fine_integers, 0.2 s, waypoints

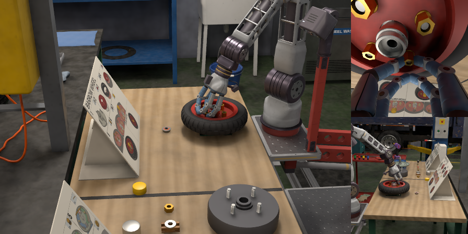R 676 212 90, 44 14 -89, -30 95 0, 10, tips 18 -13 146, 18 13 146, -18 5 145, -18 -5 145. Base. Camera 869 1739 866, -5 -89 -46, -100 6 -1
67615,21229,9005,-4047,26394,952,1045,1758,-1337,14607,1842,1307,14619,-1842,469,14496,-1842,-468,14499,0,0,0

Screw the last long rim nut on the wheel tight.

67701,20948,9105,-1005,26642,211,0,1868,1378,13097,1842,-2450,12282,-1842,-2828,12099,-1842,2831,12102,-11,-12,-7
